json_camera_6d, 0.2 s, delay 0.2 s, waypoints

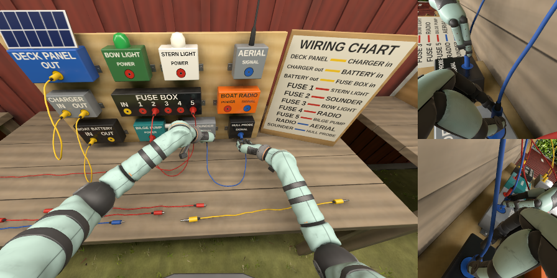R 154 9 687, -4 -47 88, -100 3 -3, 11, tips 13 23 105, 13 56 105, 6 37 62. L -10 1 688, -6 6 100, -100 6 -6, 2, tips 15 -28 104, 16 -48 106, 5 -38 53. Base. Head 0 36. Camera 561, 0 -72 -70
{"right": {"position": [0.154, 0.009, 0.687], "rotation": [0.007, 0.882, 0.470, -0.999, 0.026, -0.035], "gripper": 0.011, "thumb": [0.013, 0.023, 0.105], "index": [0.013, 0.056, 0.105], "middle": [0.006, 0.037, 0.062]}, "left": {"position": [-0.010, 0.001, 0.688], "rotation": [0.066, 0.996, -0.057, -0.996, 0.063, -0.059], "gripper": 0.002, "thumb": [0.015, -0.028, 0.104], "index": [0.016, -0.048, 0.106], "middle": [0.005, -0.038, 0.053]}, "base": [0.000, 0.000, 0.000], "head": [-0.002, 0.631]}

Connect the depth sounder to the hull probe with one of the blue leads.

{"right": {"position": [0.154, 0.009, 0.687], "rotation": [0.007, 0.885, 0.466, -0.999, 0.025, -0.034], "gripper": 0.011, "thumb": [0.013, 0.023, 0.104], "index": [0.014, 0.058, 0.105], "middle": [0.005, 0.037, 0.061]}, "left": {"position": [-0.011, -0.002, 0.692], "rotation": [0.066, 0.996, -0.056, -0.996, 0.062, -0.060], "gripper": 0.001, "thumb": [0.016, -0.043, 0.099], "index": [0.016, -0.033, 0.099], "middle": [0.005, -0.037, 0.053]}, "base": [0.000, 0.000, 0.000], "head": [-0.005, 0.628]}
